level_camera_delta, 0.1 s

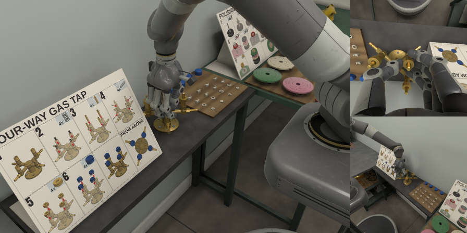R -28 610 834, 0 100 0, -61 0 -79, 24, tips 0 -25 175, 30 6 176, 0 23 178, -30 3 176. Base. Camera 727, 0 61 79, 100 0 0

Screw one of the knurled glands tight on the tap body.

R499500500500525500485t500506498i500500500m500494498r500500500 B500500500
